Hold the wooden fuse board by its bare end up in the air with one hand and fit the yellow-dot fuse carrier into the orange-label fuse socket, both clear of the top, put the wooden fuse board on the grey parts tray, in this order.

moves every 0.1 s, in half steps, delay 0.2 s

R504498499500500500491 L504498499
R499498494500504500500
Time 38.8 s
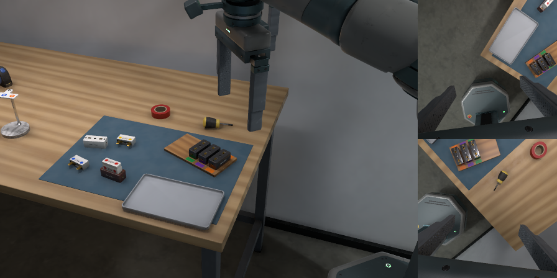C535 R534620537500600500464500593128e597536592 L513611429500600500464500593128e571556367

R492496485500510500492
R480496468500522500500
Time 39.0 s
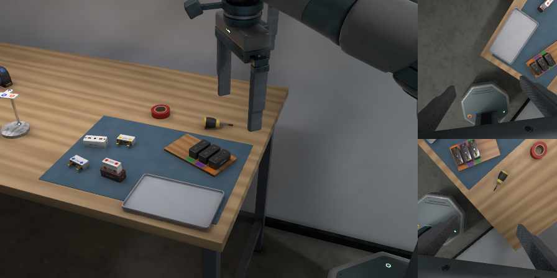C535 R534620537500600500464500593119e597536592 L513611429500600500464500593128e571556367

R465494450500534500492
R449492428500550500500
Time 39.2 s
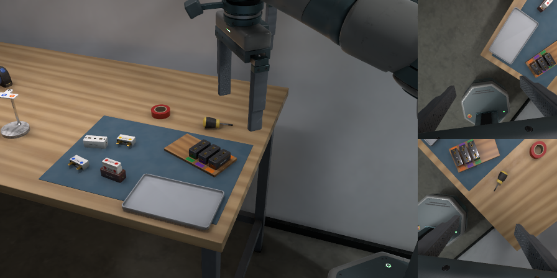C535 R533620536500600500467500594111e596535591 L513611429500600500464500593128e571556367

R434492410500562502491
R424492395500572502500e399454402
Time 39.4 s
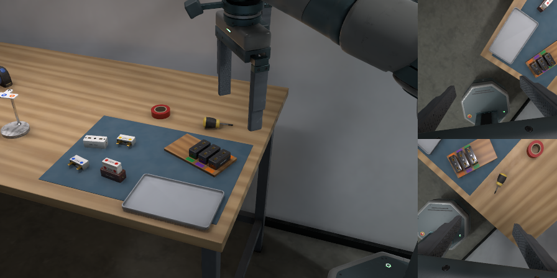C535 R530620532501600500477500597103e593532588 L513611429500600500464500593128e571556367

R419492387498576502494e390482411
R417492383498578502500e385508422
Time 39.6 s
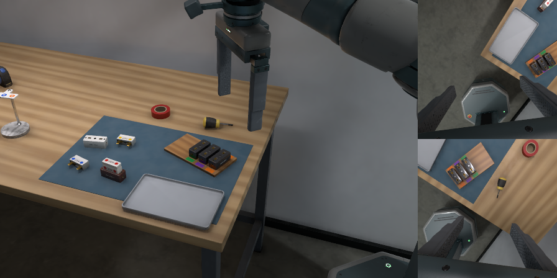C535 R524619525501600501494499600094e587527580 L513611429500600500464500593128e571556367

R415492386498580502500e386520426
R422492393498574502500e395526431
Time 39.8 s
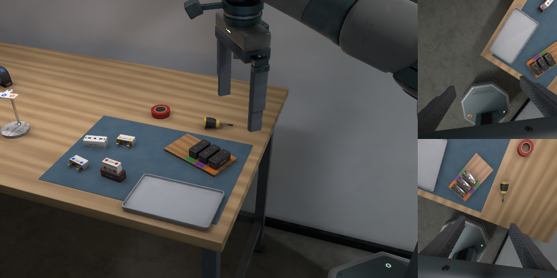C535 R517619516501600501516499599088e578524572 L513611429500600500464500593128e571556367

R431492404498566502500e410528439
R448492422496552502500e429528452 L504498498
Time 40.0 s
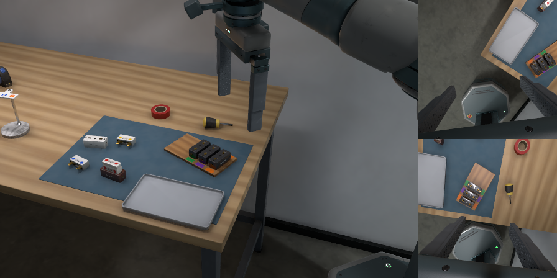C535 R510618507501600501537499593088e569525566 L513611429500600500464500593128e571556367

R463492444496538502500e449524466
R480494466498524502500e467516480
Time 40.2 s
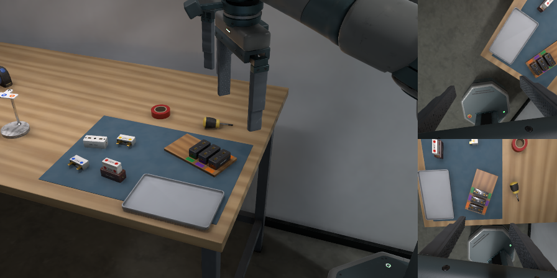C535 R504618499501600501553499585088e562526560 L513611429500600500464500593128e571556367

R492496483
hold
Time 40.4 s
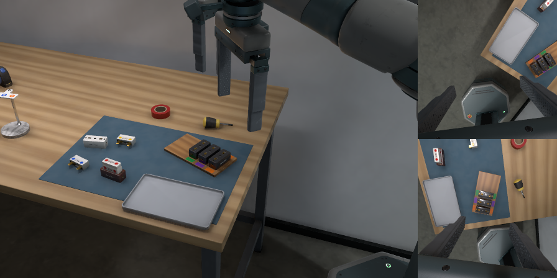C535 R501618495501600501562499579088e557528557 L513611429500600500464500593128e571556367

hold
R502498498
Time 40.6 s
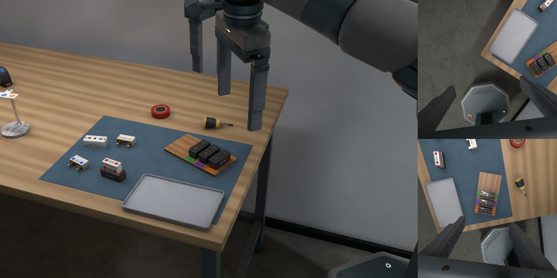C535 R501617494500600501564499576088e556529556 L513611429500600500464500593128e571556367

hold
hold
hold
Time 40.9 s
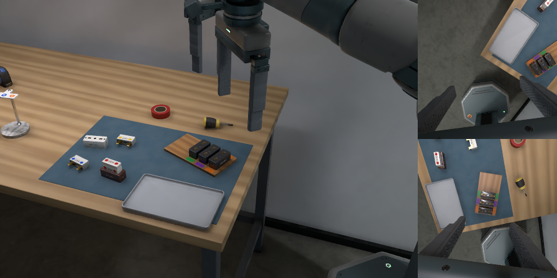C535 R500617494500600500565500576088e555529556 L513611429500600500464500593128e571556367

R504496499
R506494499
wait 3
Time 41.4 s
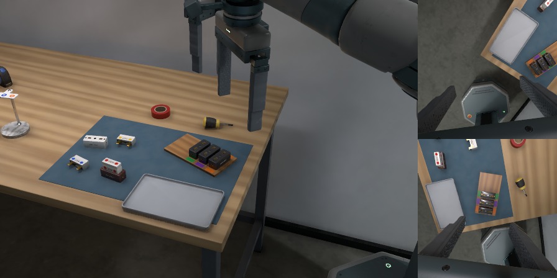C535 R500617494500600500565500576088e555529556 L513611429500600500464500593128e571556367

hold
R502500498 L504500498
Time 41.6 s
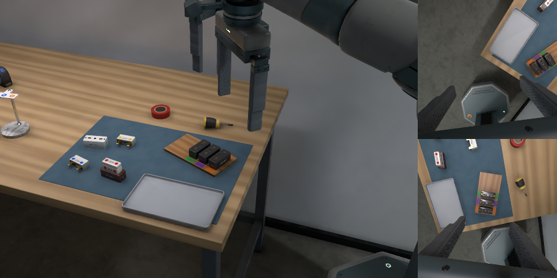C535 R501617494500600500565500576088e556529556 L513611429500600500464500593128e571556367

R502508498e496514497 L504508498e499514504
R504520499e496526497 L504520498e499526504
R504534499e496540497 L502534500e499540504
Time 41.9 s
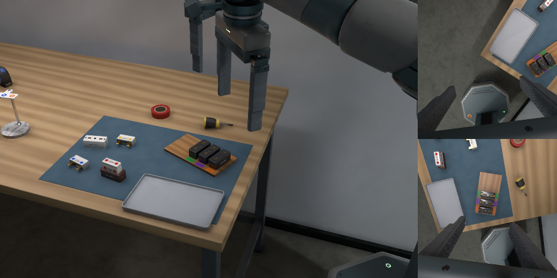C535 R501617494500600500565500576088e556529556 L513611429500600500464500593128e571556367

R504544499e496548497 L502546500e497552504
R502556500e494556497 L502558500e496560502
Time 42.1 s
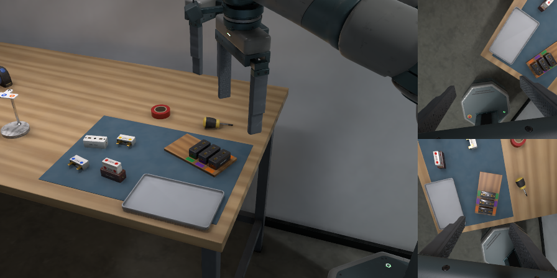C535 R501619494500600500565500576088e555530556 L513613429500600500464500593128e571557367

R502564498e492560497 L504566499e496566501
R502562498e492560497 L504562498e496564501
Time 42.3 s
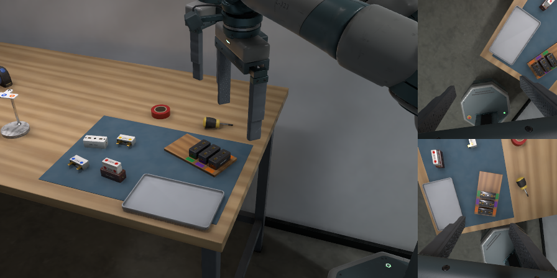C535 R501623494500600500564500576088e556534556 L513617429500600500464500593128e571561367

R504558498e494558497 L504556498e496560501
R504550499e496556497 L504550498e498556502
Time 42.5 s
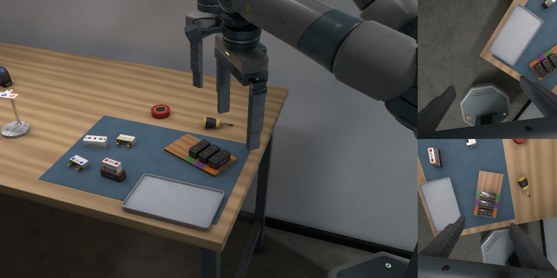C535 R501629494500600500564500576088e555538556 L513623429500600500464500593128e571566367

R504550499e496556497 L504550499e499556504
R502548500e498556496 L504550499e499556504
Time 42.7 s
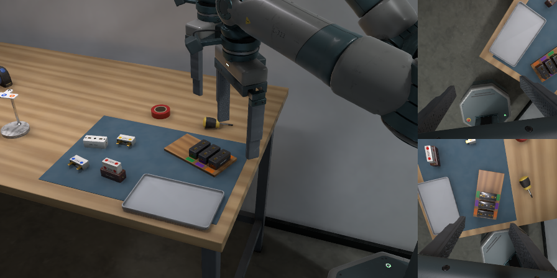C535 R501634494500600500564500576088e555543556 L513627429500600500464500593128e571570367

R502552500e496558497 L502552500e499558504
R502554498e496558497 L502554500e497560504
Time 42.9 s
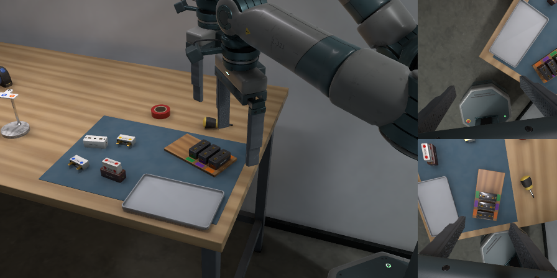C535 R501638494500600500564500576088e555547556 L513631429500600500464500593128e571575367

R504552498e496558497 L502554500e496560502
R504554498e496558497 L504554499e498560502
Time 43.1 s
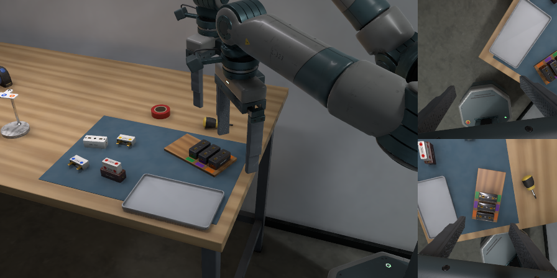C535 R501642494500600500565500576088e555552556 L513636429500600500464500593128e571579367

R504554499e496558497 L504554498e498560502
R502554500e496558497 L504554498e498560502
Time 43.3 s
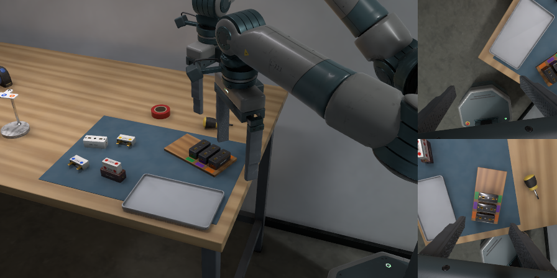C535 R501647494500600500565500576088e555556556 L513641429500600500464500593128e571584367

R502552500e496558497 L502554498e498558502
R502552500e496558497 L502552500e499558504
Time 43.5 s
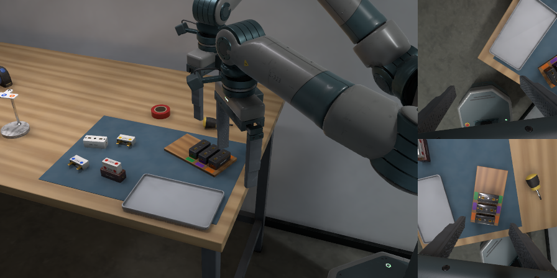C535 R501651494500600500565500576088e555561556 L513645429500600500464500593128e571588367

R502552500e496558497 L502552500e499558504
R502552500e496558497 L504552499e499558504
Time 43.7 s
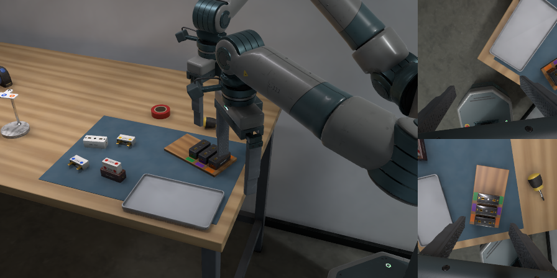C535 R501656494500600500565500576088e555565556 L513650429500600500464500593128e571593367

R504552498e496558497 L504554499e498560502
R504552498e496558497 L504552498e498560502
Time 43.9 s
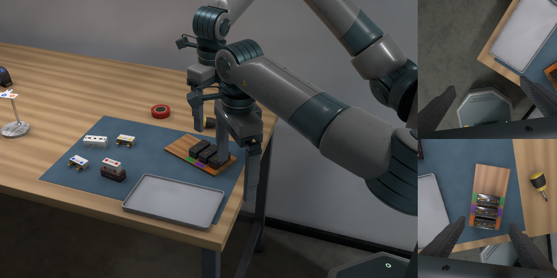C535 R501660494500600500565500576088e555570556 L513654429500600500464500593128e571597367

R504548498e498558496 L502548498e499558504
R502540500e500554498 L502540498e501552506
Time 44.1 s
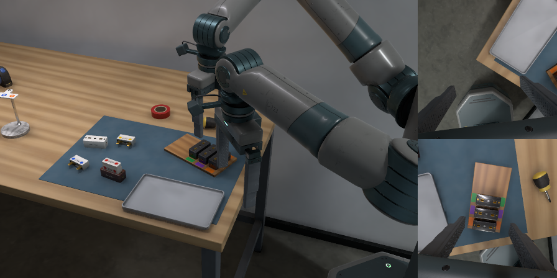C535 R501665494500600500565500576088e555574556 L513659429500600500464500593128e571602367

R502528500e500542498 L502530500e499540506
R502516500
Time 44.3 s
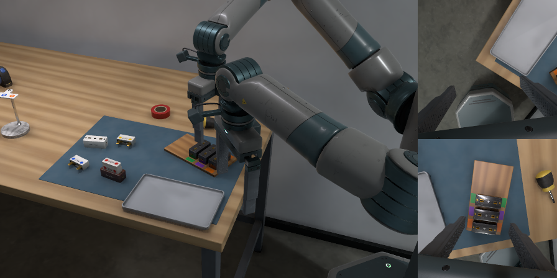C535 R501669494500600500565500576088e555579556 L513663429500600500464500593128e571606367

hold
hold
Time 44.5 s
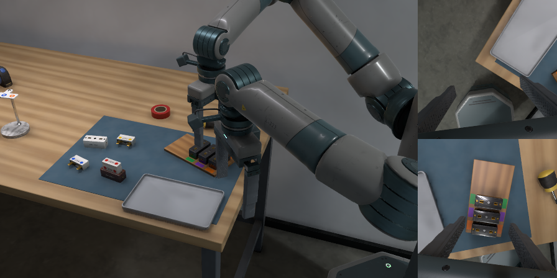C535 R501671494500600500565500576088e556583556 L513665429500600500464500593128e571610367

hold
hold
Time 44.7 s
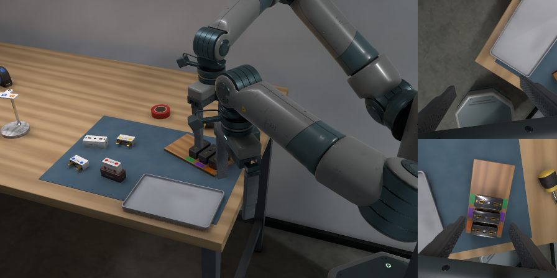C535 R501672494500600500565500576088e556584556 L513665429500600500464500593128e571611367

hold
hold
R502504500
